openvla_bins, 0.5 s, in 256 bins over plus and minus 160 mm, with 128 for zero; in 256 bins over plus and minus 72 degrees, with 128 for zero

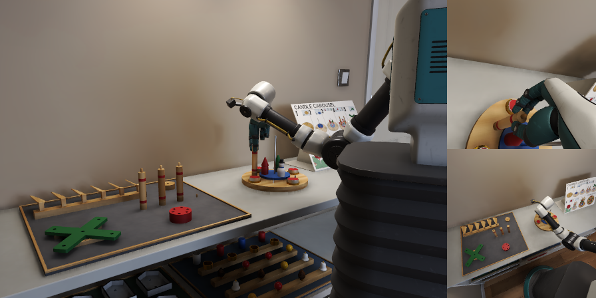R 113 -4 1308, 0 98 19, 3 -19 98, 12, tips 15 34 124, 25 59 126, 6 62 126, -10 42 56, -22 41 51. Base. Camera 1205, 0 -98 -20

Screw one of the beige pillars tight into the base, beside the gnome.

129 128 128 127 93 122 47 127 118 130 129 135 130 128 134 129 128 128 128 128 128 128 128 128 128
